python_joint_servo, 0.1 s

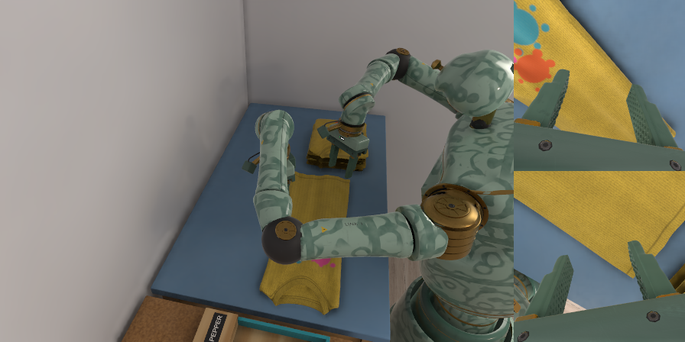R joints 120 12 -90 108 -110 100 -5, 431 32 930, 4 11 -99, 94 -34 1, 56. L joints 102 44 -71 103 145 -136 -12, 521 217 925, -6 -3 -100, 85 -53 -3, 59. Torso joints 184. Base. Camera 108 854 1614, 47 -62 -63, -81 -59 -3
right.servo_j([2.092, 0.213, -1.562, 1.882, -1.923, 1.749, -0.091])
right.gripper.move(0.056)
left.servo_j([1.773, 0.776, -1.233, 1.793, 2.537, -2.374, -0.210])
left.gripper.move(0.059)
torso.move(0.184)
base.move(0.000, 0.000, 0.000)

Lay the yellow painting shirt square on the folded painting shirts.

right.servo_j([2.064, 0.170, -1.547, 1.906, -1.977, 1.737, 0.135])
left.servo_j([1.734, 0.780, -1.203, 1.805, 2.539, -2.388, -0.301])
left.gripper.move(0.060)
